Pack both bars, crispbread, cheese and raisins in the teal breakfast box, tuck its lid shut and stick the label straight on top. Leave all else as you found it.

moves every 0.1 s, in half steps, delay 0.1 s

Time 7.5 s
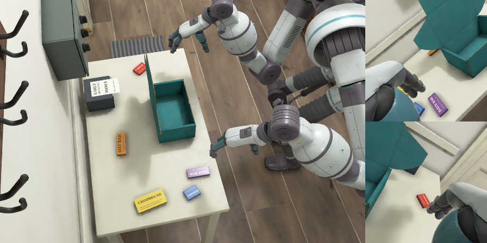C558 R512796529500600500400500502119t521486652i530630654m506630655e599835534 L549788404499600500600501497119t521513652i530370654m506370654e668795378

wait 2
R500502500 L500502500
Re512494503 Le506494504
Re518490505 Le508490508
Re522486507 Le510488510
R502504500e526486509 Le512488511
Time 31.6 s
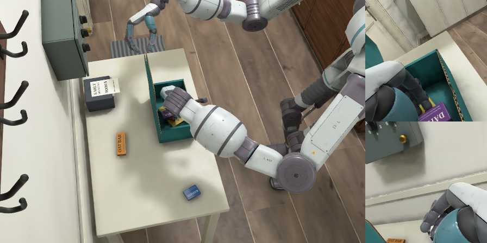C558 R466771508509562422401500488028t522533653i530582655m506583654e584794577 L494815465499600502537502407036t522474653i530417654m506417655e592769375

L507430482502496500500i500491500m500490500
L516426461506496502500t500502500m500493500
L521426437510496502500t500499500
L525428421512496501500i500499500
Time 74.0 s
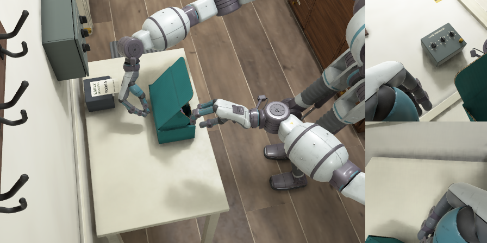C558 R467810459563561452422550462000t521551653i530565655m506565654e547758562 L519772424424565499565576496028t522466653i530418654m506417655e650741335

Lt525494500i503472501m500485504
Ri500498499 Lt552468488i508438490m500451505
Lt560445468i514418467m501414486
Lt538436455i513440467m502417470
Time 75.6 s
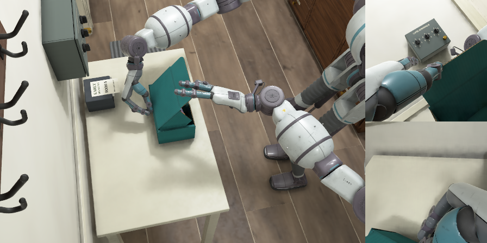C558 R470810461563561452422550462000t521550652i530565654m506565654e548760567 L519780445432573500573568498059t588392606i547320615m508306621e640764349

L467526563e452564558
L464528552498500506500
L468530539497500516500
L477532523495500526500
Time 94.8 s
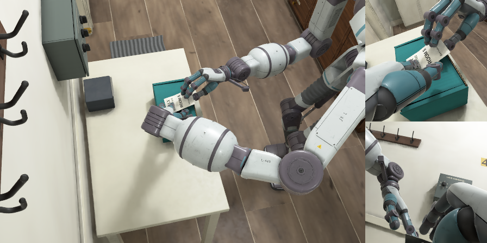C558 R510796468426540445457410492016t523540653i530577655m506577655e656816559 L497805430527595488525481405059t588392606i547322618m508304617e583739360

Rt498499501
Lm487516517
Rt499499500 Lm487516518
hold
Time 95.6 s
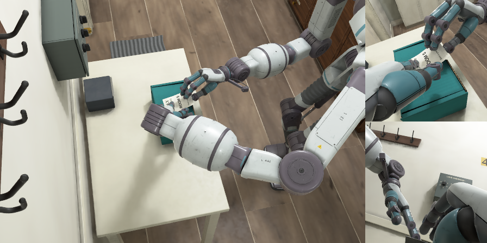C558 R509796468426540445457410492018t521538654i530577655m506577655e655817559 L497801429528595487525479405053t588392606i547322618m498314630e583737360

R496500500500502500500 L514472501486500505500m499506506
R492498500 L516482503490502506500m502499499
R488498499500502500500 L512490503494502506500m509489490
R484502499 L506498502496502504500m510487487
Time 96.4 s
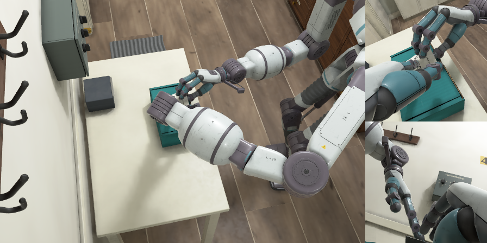C558 R505797468425539447457410493018t522539653i530577655m506577655e653817556 L500797430523595480525474407057t588392606i547322618m507306621e584734357

hold
hold
R500500502
Rt500500501
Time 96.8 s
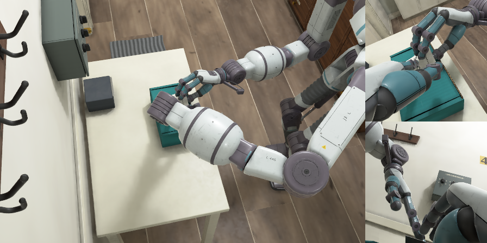C558 R505797468425539447457410494018t522538653i530577655m506577655e653817555 L500797430523595480525474407057t588392606i547322618m507306621e585734357

hold
R502500502
R504500502t499501500
hold
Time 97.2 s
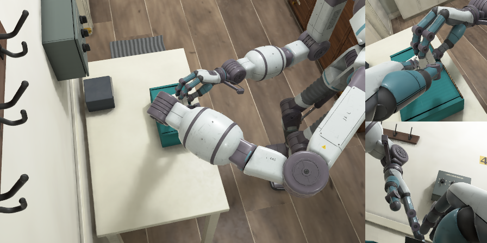C558 R505797468425539447457410494018t522539653i530577655m506577655e654817555 L500797430523595480525474407057t588392606i547322618m507306621e585734357

hold
hold
R500494500 L498494496
R500486500 L496488490
R498480498 L495484484
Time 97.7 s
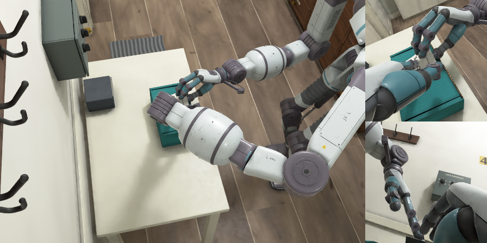C558 R505796468425539447457410494018t521539653i530577655m506577655e654817555 L500796429523595480525474407057t588392606i547322618m507306621e584733357

R498480496 L495488480
R496484492500498500500t501500500 L493490476
R495490486500496500500 L493492474
R493500484500496500500 L493496474500498500500
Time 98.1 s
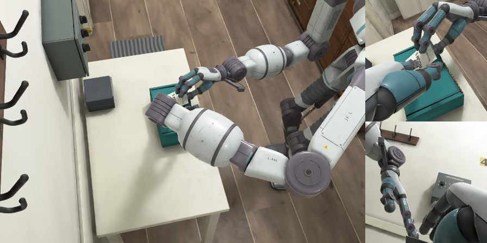C558 R505792467425539446457410493018t521539653i530577655m506577655e651817555 L499793425523595480525474407057t588392606i547322618m507306621e585732356

R493506484500496500500 L493500478
R495514488t500499500 L496506492
R498520494 L500510506
R500522500 L503516514
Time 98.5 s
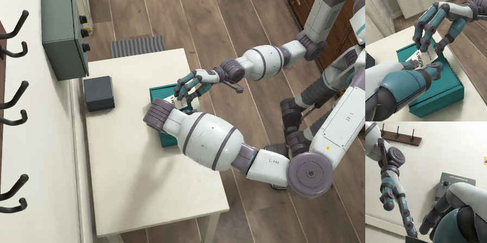C558 R504794464427540445457410492018t522539653i530577655m506577655e649817555 L498794422523595480526474407057t588392606i547322618m507306621e586732355

R500516502 L505516514
R500510500 L505514514
L502510510
hold
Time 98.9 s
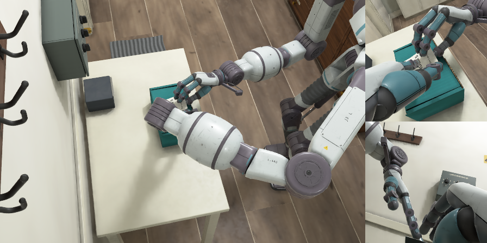C558 R504797464426539445457410493018t521538653i530577655m506577655e649817556 L498797425523595480526474407057t588392606i547322618m507306621e585734356

Rt500501500
hold
hold
hold
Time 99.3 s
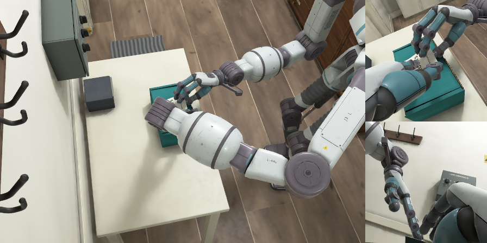C558 R504797464427539445457410492018t522539653i530577655m506577655e649817556 L498797425523595480526474407057t588392606i547322618m507306621e585734356

hold
R500500498
hold
hold
hold
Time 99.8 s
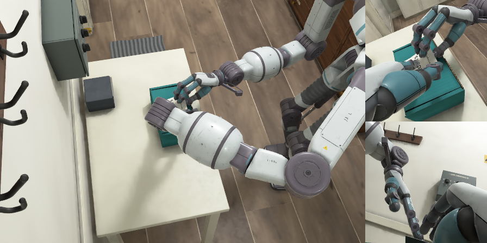C558 R504797464427539445457410492018t522539653i530577655m506577655e649817555 L498797425523595480526474407057t588392606i547322618m507306621e585734356

L498512504
Rt499499499 L498524508
L500530504e498506506
R500500500 L502526494e502502500
L501522488
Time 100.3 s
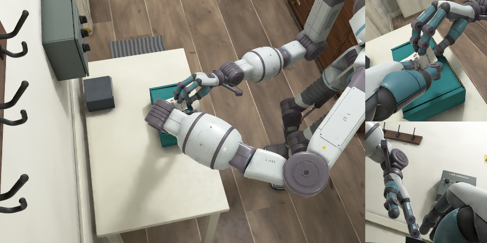C558 R503797464426539445457410492018t521538653i530577655m506577655e649816555 L498801426523595480526474407058t588392606i547322618m508306620e585735357

L505528486
R498496500 L505528484498500498500
R498494500t501499501i500503500m500503500 L505528486m499504505
R498494500t501499501 L504522490i500497496m498507509
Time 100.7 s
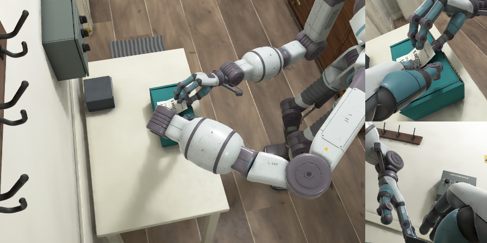C558 R504797464426539445457410492020t520537653i530577655m506577655e649817555 L499805423522596483526477406060t588392606i547322618m510301612e588737356

R498494500 Li500497496m497509512
R496494498t502498500i500503500m500503500 Li500498496m497511515
R496494498t502500500i500501500m500501500 L502512496m496513518
R496494498t502496500i500503500m500504500 Lm496514519
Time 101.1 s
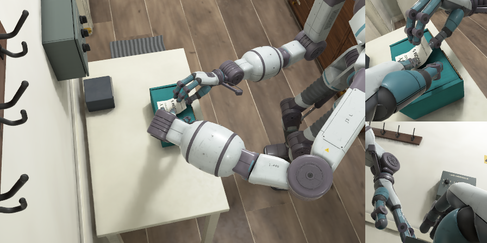C558 R503795464426539445457410493026t521534654i530581655m505581655e649817555 L499806423521596484526479406062t588392606i547320615m510300610e588737356

R496494498t502499500i500501500m500501500 Li501498496m496515520
Rt501496499i500504500m500504500 Li501497495m495516521
Rt500496499i500505500m500505500 Li501498496m495517522
Ri500504500 Li500498498m495518523
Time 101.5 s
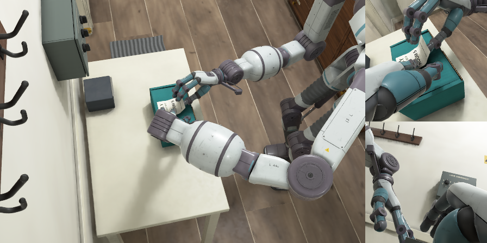C558 R503794464427539445457410492033t522531653i530584655m505584655e648817555 L498805423521597485526480406061t588392606i547321616m509301613e588737356

Rt499499500 Lm495519523
Li500499498m495520524
Lm495521524
hold
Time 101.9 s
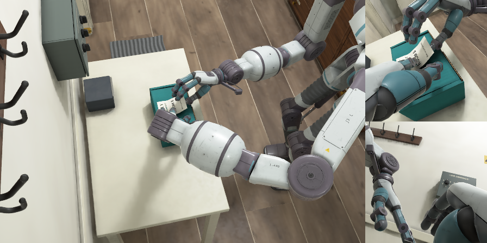C558 R503794464426539445457410493038t521529653i530587655m505588655e648817555 L498805424520597486526480405060t588392606i547320615m508303616e588737356

Lm496522524
hold
Lm495522523
hold
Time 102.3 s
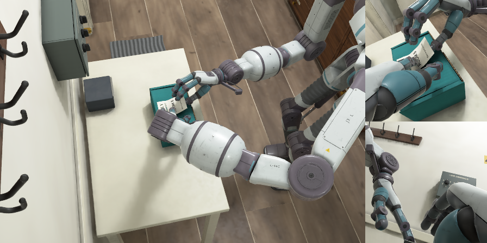C558 R503794464426539445457410493038t521529653i530587655m505588655e648817555 L498805424520597486526481405059t588392606i547320615m508305619e588737355

Lm495521522
Lm495521522
L504520490
R496502498
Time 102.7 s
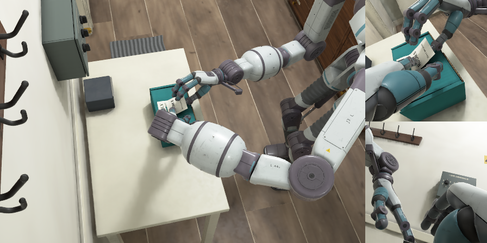C558 R503794464426539445457410493038t521529653i530587655m505588655e648817555 L498805424520597487526482405059t588392606i547320615m508306620e589737355

R496502496
hold
hold
hold
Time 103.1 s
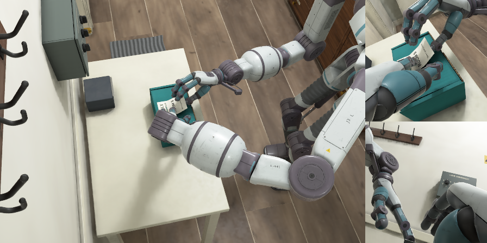C558 R503795463426539445457410493038t521529653i530587655m505588655e648817555 L498805424520597487526482405059t588392606i547320615m508306620e589737355

R502502500
R506500502 Lm495522522
R510502502
R510502502
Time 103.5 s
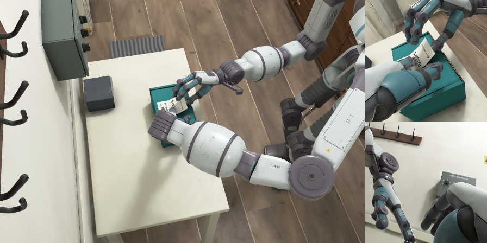C558 R504794464426539445457410493038t521529653i530587655m505588655e649817555 L498805424520597487526482405058t588392606i547320615m508307621e589737355

R510502502
R510500502
Lm495520520
R500502498
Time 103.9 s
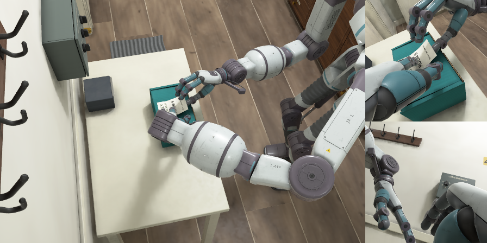C558 R507794464426539445457410493038t521529653i530587655m505588655e652817556 L498805424520597487526482405058t588392606i547320615m508307621e589737355

hold
Lm495519520
R500502498
R512500503
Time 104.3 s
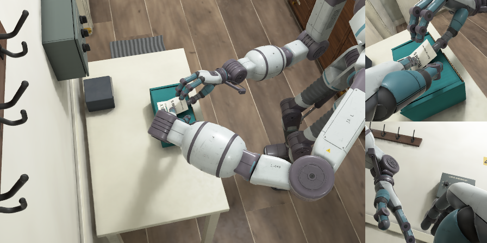C558 R507794464426539445457410493038t521529653i530587655m505588655e652817556 L498805423520597487526482405058t588392606i547320615m508306621e589737355

R526500509
R533496517
R533492525
R528484543 Lm495519520
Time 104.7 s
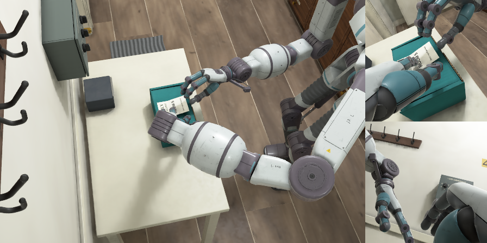C558 R513793468426539445457410493038t521529653i530587655m505588655e658816559 L498805423520597487526482405058t588392606i547320615m508306621e589737355

R525478563 L504520494
R513468580 L502508500
R506464588 L500496508
R500464584 L499482512m496518518
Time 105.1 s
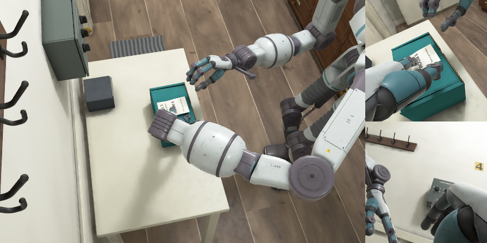C558 R517787483427540445457410492038t521529653i530587655m505588655e662814573 L498803424520597486526481405057t588392606i547320615m506310626e588737356

R499472572 L499474512m497514514
R498482550 L504468508486500501500m498509508
R499488528500500500500 L512466505488500510500m500502501
R501496512 L522476505489502520500m502492492
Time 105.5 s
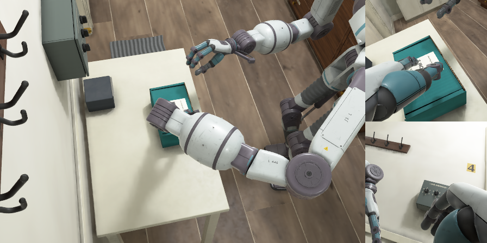C558 R517782494427540444457410492038t521529653i530587655m505588655e662812584 L499797426518596480526475407050t588392606i547320615m504323638e587734355

L530490509487502529500m504485485e541480464
L534500511487504535500m503487486
L532498509489504534500m502493491
L526502507493504526500
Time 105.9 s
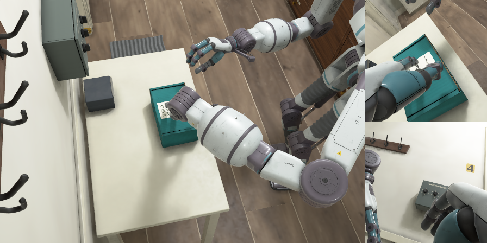C558 R517782495427540445457410492038t521529653i530587655m505588655e662812585 L504795428496596471530474408057t588392606i547320615m507309624e597731347

L516502505495502518500
L510502504497502512500
L506502502m500496495
L504500502500500504500
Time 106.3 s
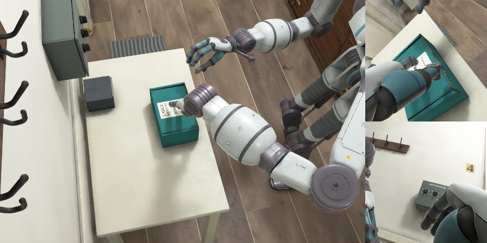C558 R517782495427540445457410492038t521529653i530587655m505588655e662812585 L507795428486594468532474409057t588392606i547320615m508309625e601730345

L502500502500500502500
L500502500
hold
L500502500
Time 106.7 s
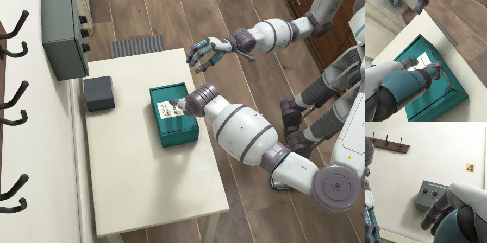C558 R517782495427540445457410492038t521529653i530587655m505588655e662812584 L507795429485594468532474409059t588392606i547320615m508306621e601730345

hold
R502500500
R502500502 L502502500
R502502502
L500502500
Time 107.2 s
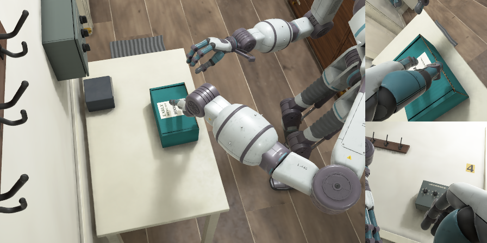C558 R517782495427540445457410492038t521529653i530587655m505588655e662812585 L507795429485594468532474409059t588392606i547320615m508306621e601730345

hold
R500500500
L500508500
L502520500498500504500
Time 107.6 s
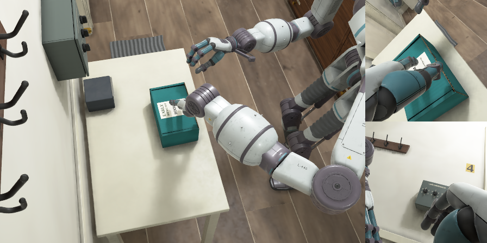C558 R517782495427540445457410492038t521529653i530587655m505588655e662812585 L507795429485594468532474409059t588392606i547320615m508306621e601730345

L504532500498500506500
L504536502498502506500
L504536498498502506500
L504532494
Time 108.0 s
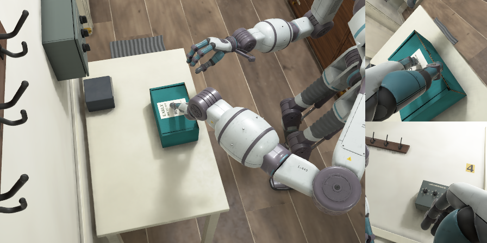C558 R517782495427540445457410492038t521529653i530587655m505588655e662812585 L507802428481592467533474409059t588392606i547320615m508306621e603733345

L504528490
L503528486
L503526488
Li502503505m502503504
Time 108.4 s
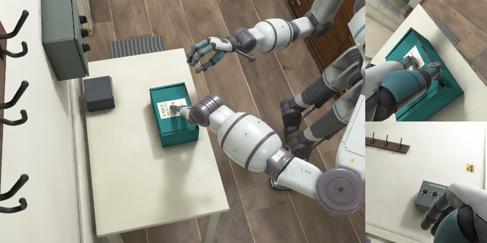C558 R517782495427540445457410492038t521529653i530587655m505588655e662811585 L508806427479593470533478408062t588392606i545316610m506303617e606734344

L502516494i502504506m502504505
Li502505508m503505506
Li503506508m503505507
Li503506508m503505507
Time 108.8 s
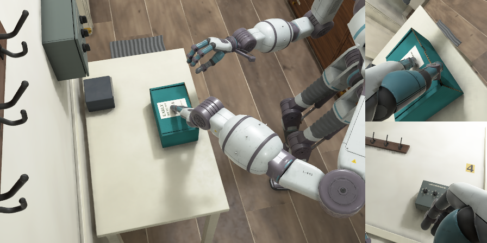C558 R517782495427540445457410492038t521529653i530587655m505588655e662812585 L508806427479594472533480408061t588392606i545317612m507304618e607734343

Li503507508m503505507
Li503507508
L500508498i503507509m502505506
L498494504i503507509m502505506
L498476508i503508509m502505506
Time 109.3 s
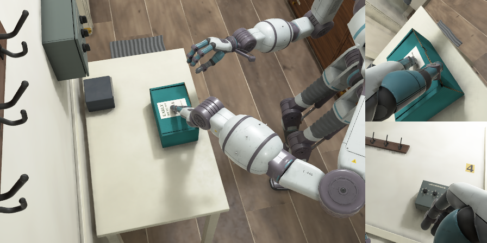C558 R517782495427540445457410492038t521529653i530587655m505588655e662812585 L508805428479594472533480408059t588392606i546318614m508306620e606734344

L498460506e474482507
L504448492m500500501
L513444469i499496496m499497496
L526450445i498494494m499497496
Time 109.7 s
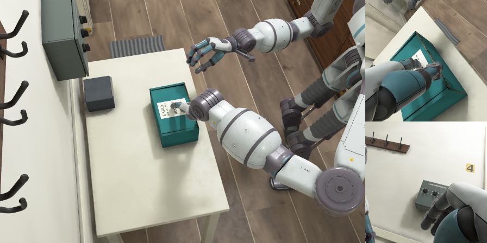C558 R517782495427540445457410492038t521529653i530587655m505588655e662812585 L508797427480592468533475409054t588392606i549326622m509309624e606729342

L535458426i498495495m499498497
L537462418
L537466418
L531470431
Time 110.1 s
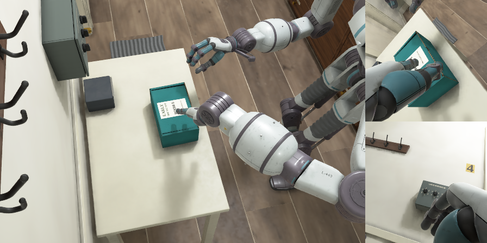C558 R517782495427540445457410492038t521529653i530587655m505588655e662812585 L515788412480592467533475409057t588392606i547321617m508309624e619720335

L524480447
L515486465
L509490476
L505494486
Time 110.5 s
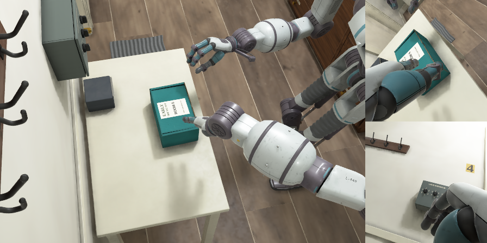C558 R517782495427540445457410492038t521529653i530587655m505588655e662812585 L519783402480592467533475409057t588392606i547321617m508308624e627716332

hold
hold
hold
hold
